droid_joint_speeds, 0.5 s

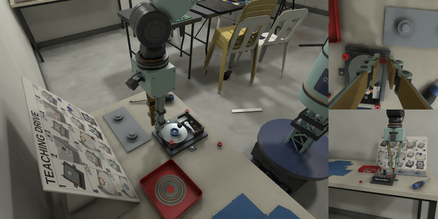R joints 14 57 75 0 48 168, 949 -226 853, 0 0 -100, -2 -100 0, 20. Torso joints 130. Base. Camera 1180 197 1360, -39 -62 -68, -84 55 -3

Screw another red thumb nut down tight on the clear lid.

[0.00, 0.00, 0.00, 0.00, 0.00, -0.76, 0.87, 0.000, 0.000, 0.000, 0.000]
